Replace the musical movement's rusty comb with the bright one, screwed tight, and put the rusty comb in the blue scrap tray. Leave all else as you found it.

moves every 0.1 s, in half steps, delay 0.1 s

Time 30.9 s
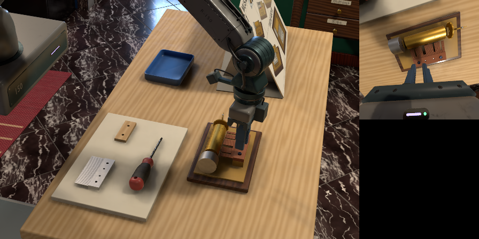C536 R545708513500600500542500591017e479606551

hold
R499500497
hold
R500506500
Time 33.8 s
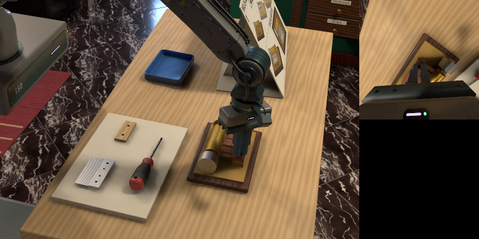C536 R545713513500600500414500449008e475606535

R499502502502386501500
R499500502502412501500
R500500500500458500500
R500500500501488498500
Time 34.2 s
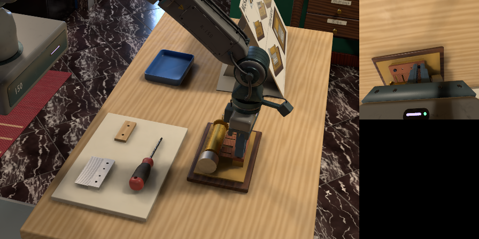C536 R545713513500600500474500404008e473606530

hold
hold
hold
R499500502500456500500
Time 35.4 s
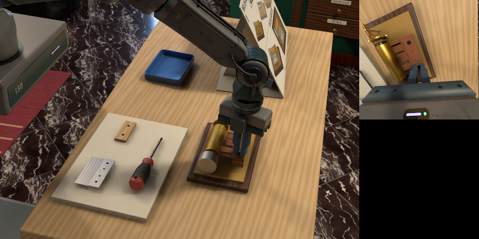C536 R545713513500600500592500460007e470609519

R500500500500388500500
R502500501500388500500
R501500503503388499500
R502500501503388499500
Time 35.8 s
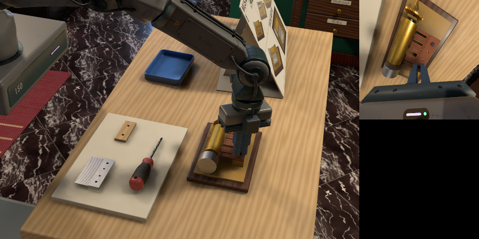C536 R545712513500600499591501542007e468612514

R502500501503386499500
R502498501503386499500
R502498501501396498500
R502498501501434498500
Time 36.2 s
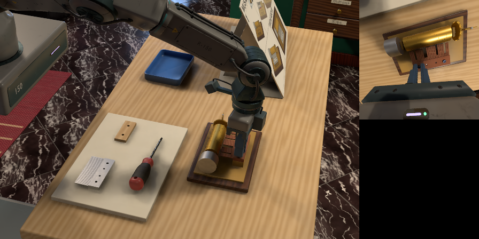C536 R545712513499600500530500595008e466616510

hold
hold
hold
R502498501500550500506e501498503
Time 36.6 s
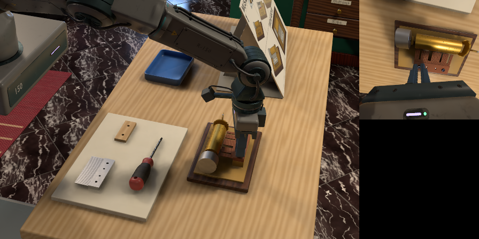C536 R545712513500600500501500600007e465617509

R502498501500600500500
R502500501498622499500
R499500502498622499500
R497500501500620500500
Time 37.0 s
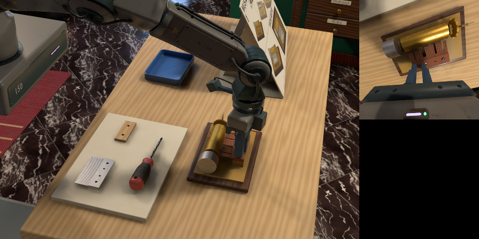C536 R545712513500600500555500583013e466615511

R498500499500620500500
R499500497499622502500
R500500500497620501500
R500498500498620499500
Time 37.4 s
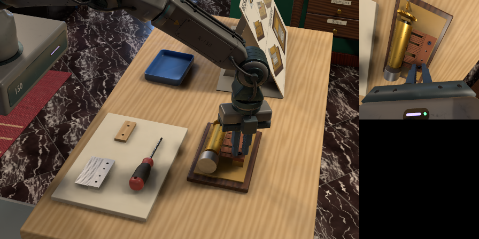C536 R545713513500600500600500509013e468611516

R500500500500620500500
R500500500500620500500e510492522
R500500500499620502500
R498498499499620502500
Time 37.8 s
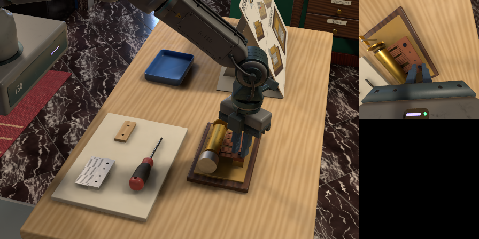C536 R545713513500600500570500428013e470608522

R500500500498620499500
R500500500498620499500
R500500500500620500500
R500498500500620500500
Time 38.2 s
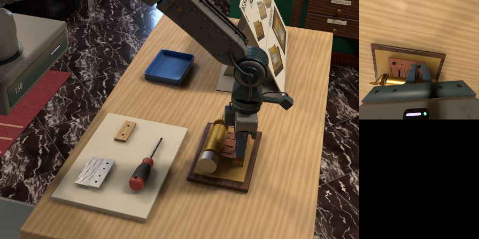C536 R545713513500600500488500401013e473606528

R500500500499620502500
R500500500499620502500
R500500500498620499500
R498500499498620499500
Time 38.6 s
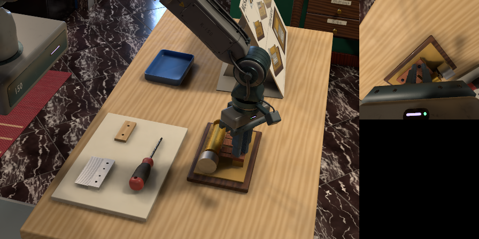C536 R545712513500600500415500447013e475606535

R498500499498620499500
R500500500500620500500
R500500500500620500500
R500500500499620502500
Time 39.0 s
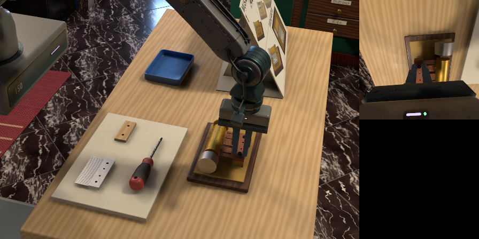C536 R545712513500600500406500533013e477606542

R500500500497620501500e506506525
R500500500498620499500
R498500499498622499500
R500500500500622500500
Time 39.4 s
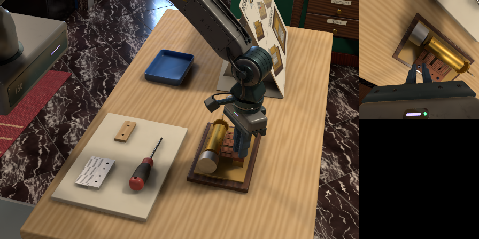C536 R545712513500600500467500594013e479608548

R502500501498612499500
R500498500498570499500
hold
hold
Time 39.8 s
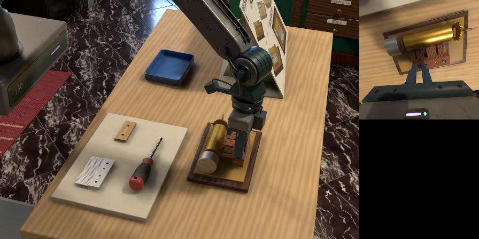C536 R545712513501600500540500592013e480610553

hold
R500502500500500500500
R500502500500500500494
hold
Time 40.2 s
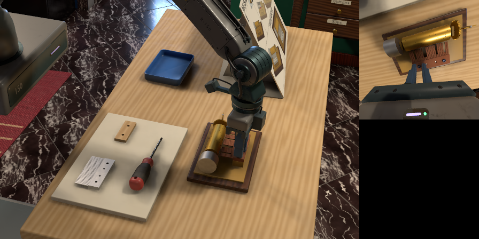C536 R545713513501600500541500591012e480610553

R500500500500500500497
hold
R500500500500492500500
R500500500502450501500
R500500500502406501500
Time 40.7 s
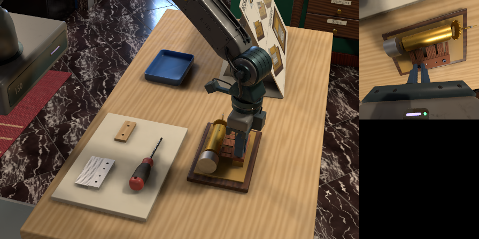C536 R545713513500600500540500592008e480610553

R500500500500384500500
R500500500500380500500
R500500500502380501500
R500500500502380501500
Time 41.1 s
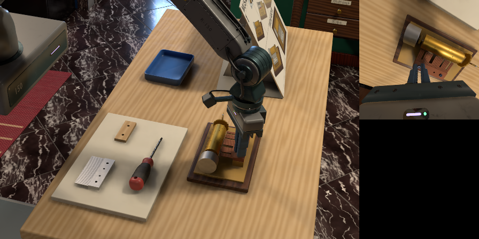C536 R545713513500600499464501593008e479608548

R500500500503380499500
R500500500503380499500
R500500500502380501500
R500500500502380501500
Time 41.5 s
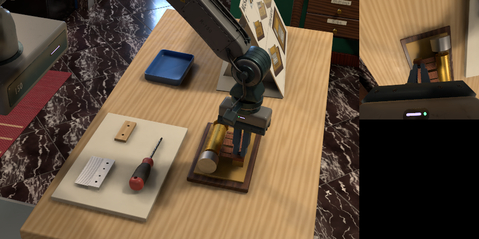C536 R545713513500600500405500530008e477606541

R500500500502380501500
R500500500502380501500
R500500500502380501500
R500500500503380499500
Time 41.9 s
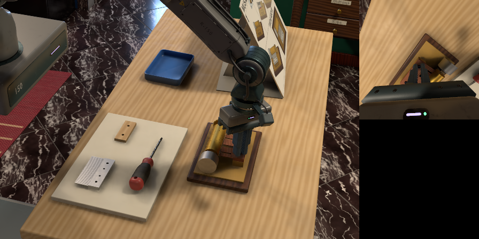C536 R545712513500600500417500445008e475606535

R500500500503380499500
R500500500500380500500
R500500500500380500500
R500500500502378501500
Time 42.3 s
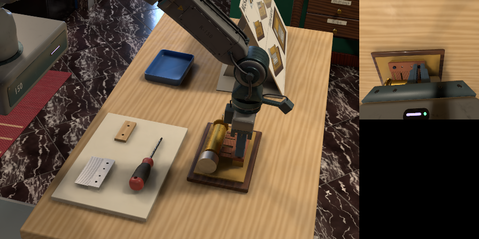C536 R545712513500600500491500400008e473606528

R500500500502378501500
R500500500503380499500
R500500500503380499500
R500500500502380501500
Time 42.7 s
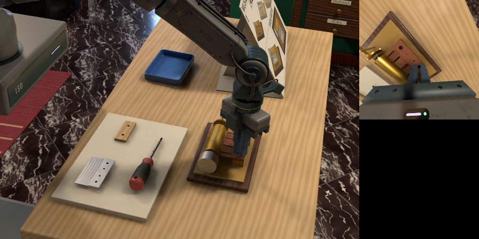C536 R545712513500600500572500431008e470608522

R500500500500380500500e488516467
R500500500501380498500
R500500500503380499500
R500500500502380501500
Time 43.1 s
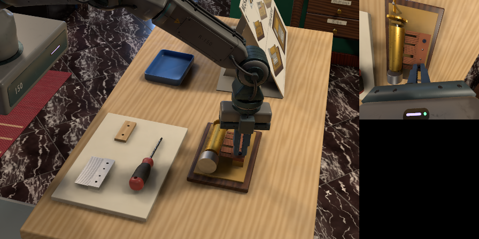C536 R545712513500600500599500513008e468611515

R500500500502380501500
R500500500503380499500
R500500500501380498500
R500500500501388498500
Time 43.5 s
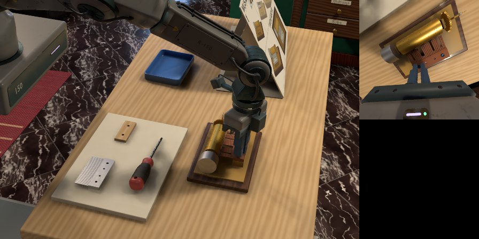C536 R545712513499600500552500585008e466615511

R500500500503430499500
R500500500502474501500
hold
hold
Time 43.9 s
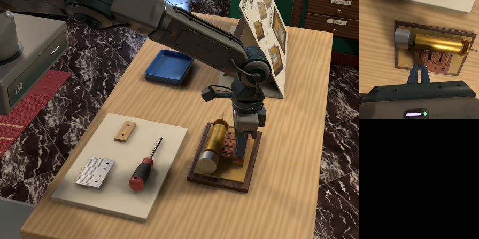C536 R545712513500600500501500600008e465617508

R500500500500550500505
R500500500498600499500
R500500500498620499500e507484516
R501500503498620499500
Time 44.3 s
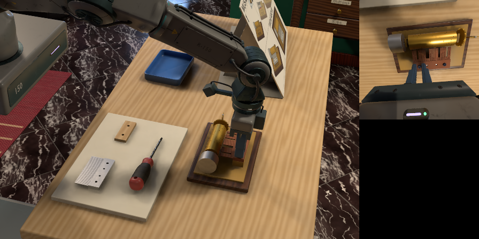C536 R545712513500600500536500593013e466615510

R500500500500620500500
R500500500500620500500
R498500499499620502500
R500500500499620502500
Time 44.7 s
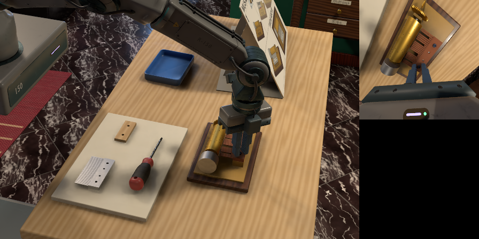C536 R545712513500600500595500531013e468612514

R500498500497620501500
R500500500498620499500
R500500500498620499500
R500500500500620500500e509492524
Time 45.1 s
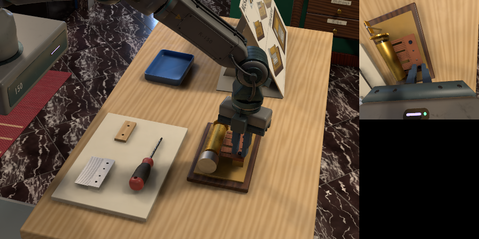C536 R545713513500600500584500445013e470609520

R499500502500620500500
R498500499499620502500
R500498500499620502500
R500500500498622499500
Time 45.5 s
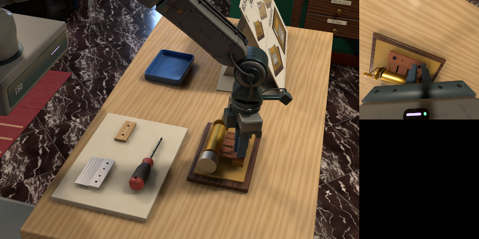C536 R545713513500600500510500401013e472607526

R500500500498622499500
R500500500500620500500
R500500500500620500500
R500500500499620502500
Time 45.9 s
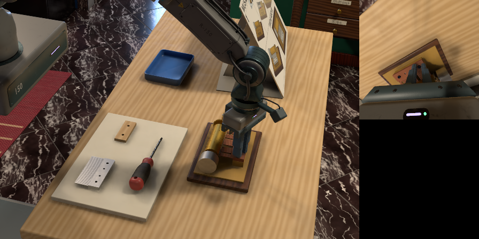C536 R545712513500600500428500430013e474606533

R500500500499620502500
R500500500498620499500
R500500500498620499500e508500526
R500498500498620499500
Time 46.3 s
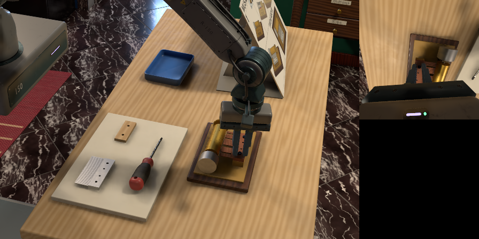C536 R545713513500600500401500512013e477606541

R500500500498620499500
R499500502498620499500
R499500502500620500500
R498500499500620500500
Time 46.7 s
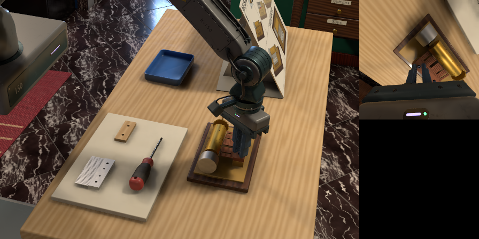C536 R545713514500600500447500585013e479607547

R501500498499620502500
R500500500497612501500
R500500500498570499500
R500500500500526500500
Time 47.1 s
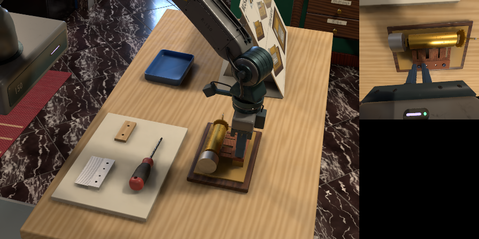C536 R545713513500600500531500595013e480610553

hold
hold
R498500499500498500494
hold
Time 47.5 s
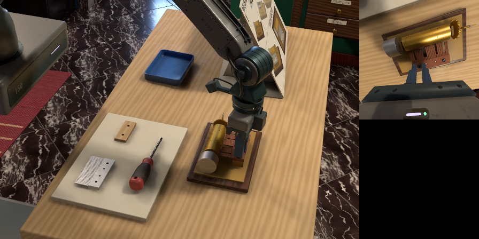C536 R545713513500600500542500591013e481611554

R500500500
hold
R500500500500492500497
R500500500500450500500
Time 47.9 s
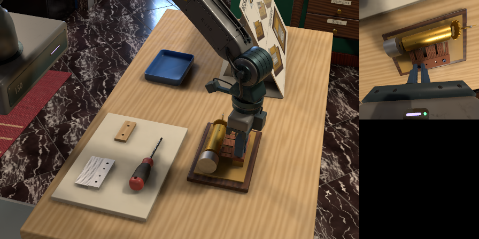C536 R545713513500600500541500591008e481611554

R500500500500406500500
R500500500500384500500
R500500500502380501500
R500500500502380501500
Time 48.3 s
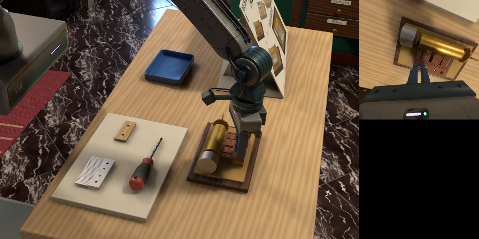C536 R545713513500600499474501597007e480609550

R500500500503380499500
R500500500503380499500
R500500500502380501500
R500500500502380501500
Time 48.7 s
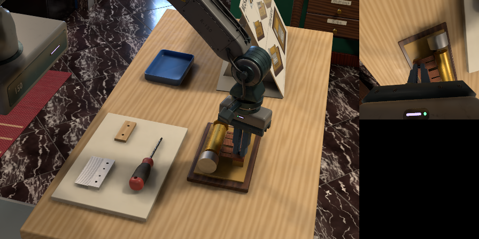C536 R545712513500600500409500540007e478606544

R500500500502380501500
R500500500502380501500
R500500500502380501500e487500459
R500500500502380501500
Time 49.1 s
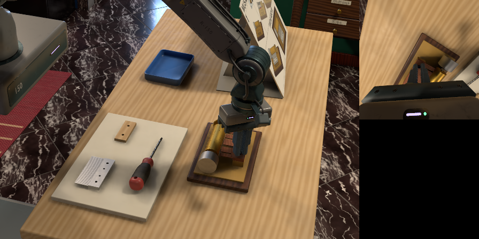C536 R545712513500600499411500454007e476606537

R500500500503380499500
R500500500503380499500
R500500500502380501500
R500500500502380501500
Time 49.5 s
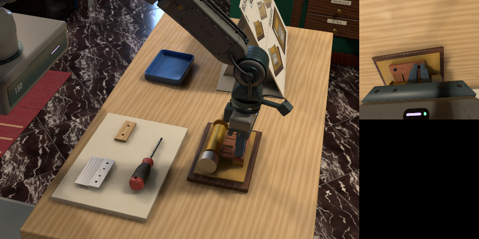C536 R545712513500600500480500402007e473606529

R500500500502380501500
R500500500501380498500
R500500500501380498500
R500500500502380501500
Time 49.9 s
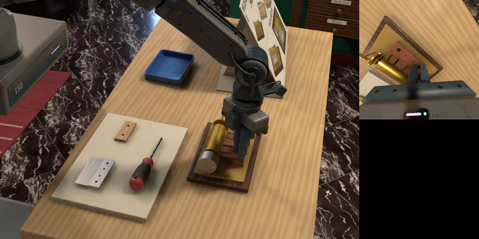C536 R545712513500600500564500423007e471607523

R500500500502380501500
R500500500503378499500
R500500500503380499500
R500500500500380500500
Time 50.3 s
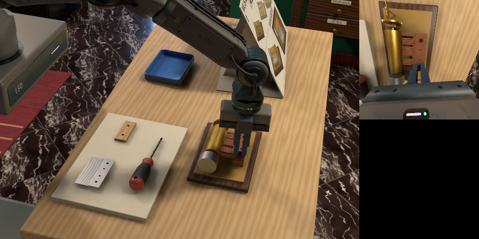C536 R545712513500600500600500502007e469610517

R500500500500380500500
R500500500503380499500e488524469
R500500500503380499500
R500500500503380499500
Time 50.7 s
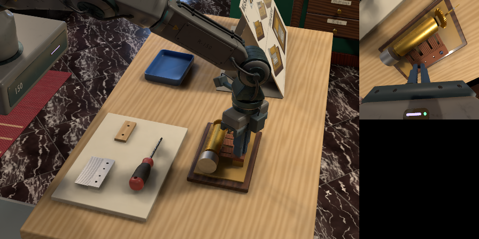C536 R545712513500600500561500579007e467614512

R500500500500388500500
R500500500500428500500
hold
hold
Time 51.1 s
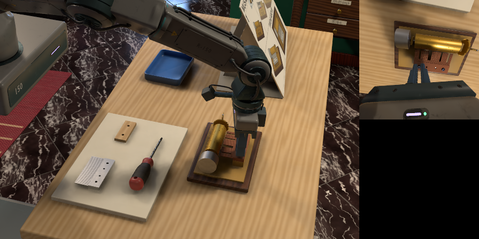C536 R545712513500600500501500600007e465617508

hold
R500500500500550500506
R500500500500598500500
R499500502500618500500
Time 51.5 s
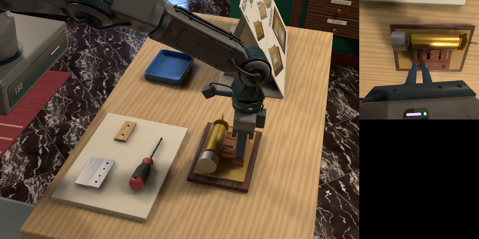C536 R545712513500600500525500597013e465616509

R500500500498620499500
R500500500498622499500e507484519
R502498501500622500500
R500500500499620502500
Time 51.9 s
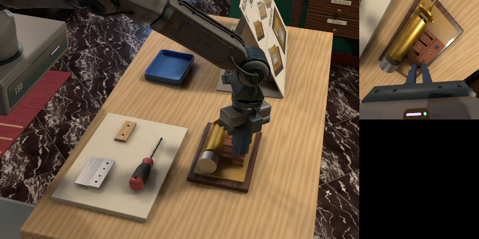C536 R545712513500600500591500541013e467613513

R500500500499620502500
R500500500498620499500
R498500499498620499500
R499500502499620502500
